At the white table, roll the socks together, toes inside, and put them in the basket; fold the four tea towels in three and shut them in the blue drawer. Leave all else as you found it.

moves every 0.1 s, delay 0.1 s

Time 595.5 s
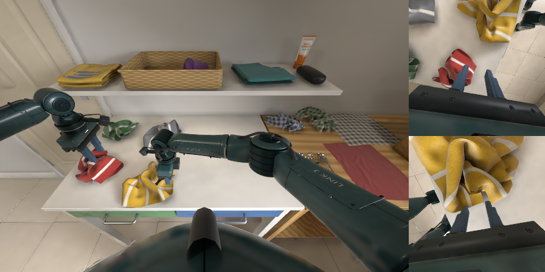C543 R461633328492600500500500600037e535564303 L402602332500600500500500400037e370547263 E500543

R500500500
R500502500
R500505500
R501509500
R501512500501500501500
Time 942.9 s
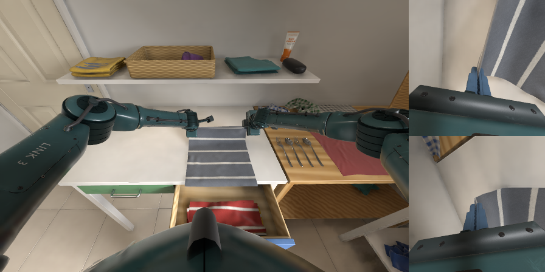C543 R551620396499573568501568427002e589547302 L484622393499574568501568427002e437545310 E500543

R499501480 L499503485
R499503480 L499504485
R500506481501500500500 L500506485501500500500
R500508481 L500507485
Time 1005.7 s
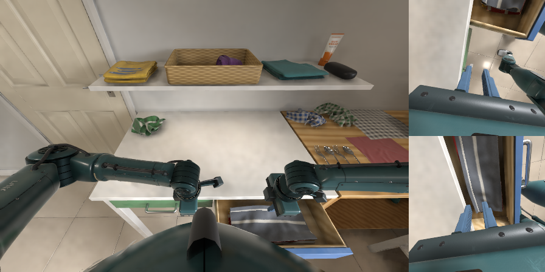C543 R553629300499599511502511401024e621546274 L488629300500599511501511401024e412569298 E500543

B503509500
B503509500
B504509500
B504510500
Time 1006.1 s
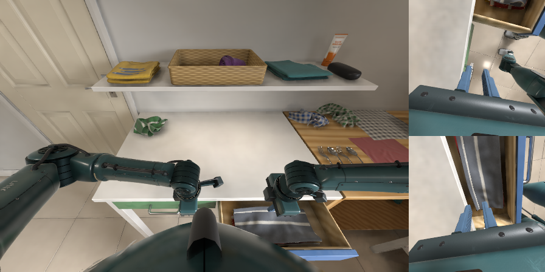C543 R553629300499599511502511401024e621546274 L488629300500599511501511401024e413569298 E500543

B504510500
B504510500
B504510500
B504511500
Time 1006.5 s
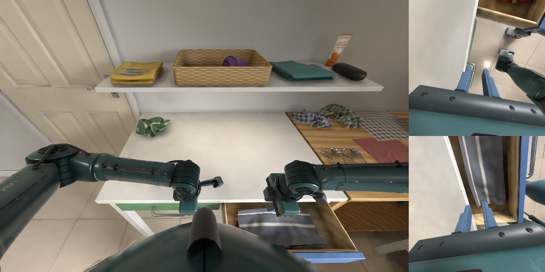C543 R553629300499599511502511401024e621546274 L488629300500599511501511401024e413569298 E500543

B504511500
B504511500
B503510500
B503510500
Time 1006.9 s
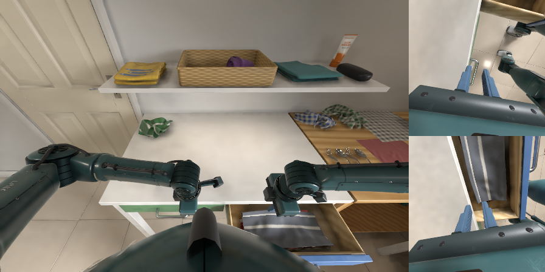C543 R553629300499599511502511401024e621546274 L488629300500599511501511401024e413569298 E500543

B504510500
B504510500
B504510500
B503509500
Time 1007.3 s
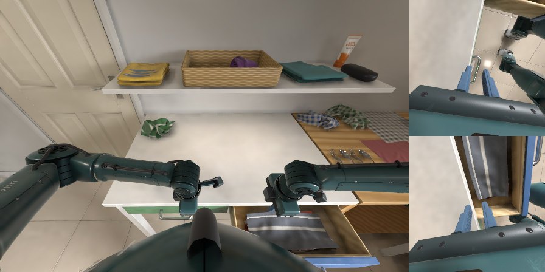C543 R553629300499599511502511401024e621546273 L488629299500599511501511401024e413569297 E500543

B503509500
B503508500
B503508500
B503508500
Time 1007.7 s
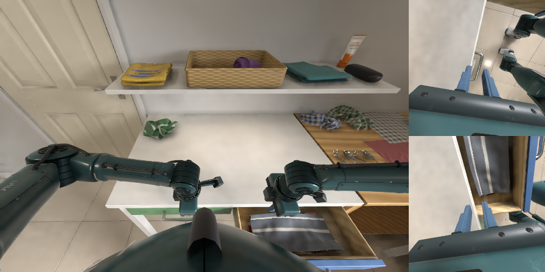C543 R553629300499599511502511401024e621546274 L488629300500599511501511401024e413569298 E500543

B503507500
B502506500
B502505500
B502505500
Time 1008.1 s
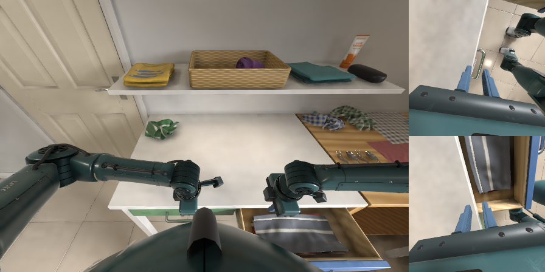C543 R553629300499599511502511401024e621546274 L488629299500599511501511401024e412569298 E500543

B502504500
B501503500
B500502500
B500502500
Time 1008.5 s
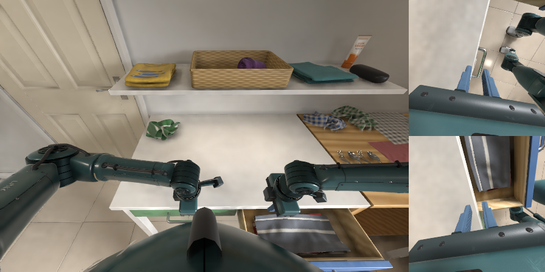C543 R553629300499599511502511401024e621546274 L488629299500599511501511401024e412569298 E500543

hold
hold
hold
hold
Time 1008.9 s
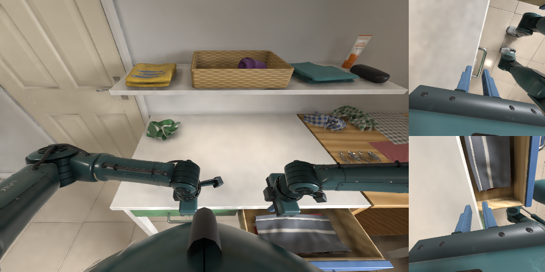C543 R553629300499599511502511401024e621546274 L488629299500599511501511401024e412569298 E500543

L497498503501502501500
L494496508503505502500
L489492515506509503500
L484488521508513504500
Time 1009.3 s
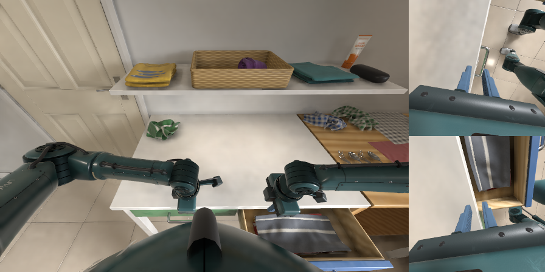C543 R553629300499599511502511401024e621546274 L486628302499599514495514401024e411568298 E500543

L481486526510515505500
L480485527510517505500
L480485527510517506500
L479485527511517506500
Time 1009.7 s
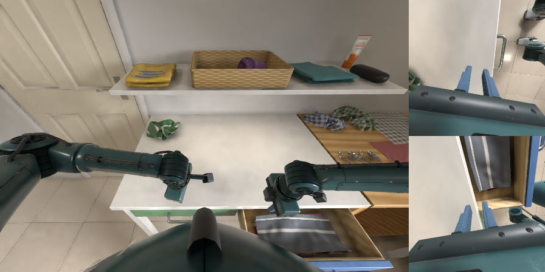C543 R553629300499599511502511401024e621546274 L478623312497596528472526408024e406561298 E500543

L479486527511516506500
L479488528510516507500
L478493529509516509500
L476499531508515511500
